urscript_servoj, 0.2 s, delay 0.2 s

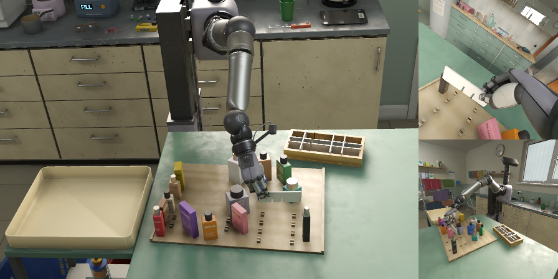R joints 147 52 -74 70 80 -23 -45, 228 -764 152, 34 -7 -94, 2 -100 8, 0, tips 13 35 103, 19 45 105, 5 44 105, -8 36 47. Torso joints 816. Base. Camera 268 -1876 1102, -13 81 -57, 99 10 -8
servoj([2.5682, 0.9114, -1.2830, 1.2192, 1.4013, -0.3948, -0.7932])
rq_move(255)
set_thumb([0.013, 0.035, 0.103])
set_index([0.019, 0.045, 0.105])
set_middle([0.005, 0.044, 0.105])
set_ring([-0.008, 0.036, 0.047])
set_torso([0.816])
set_base([0.000, 0.000, 0.0000])

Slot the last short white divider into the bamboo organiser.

servoj([2.6685, 0.6777, -1.2852, 1.6664, 1.7081, -0.6408, -1.4777])
set_thumb([0.018, 0.067, 0.083])
set_index([0.016, 0.028, 0.096])
set_middle([0.003, 0.027, 0.094])
set_ring([-0.008, 0.035, 0.048])
set_torso([0.815])
set_base([0.000, 0.000, 0.0003])
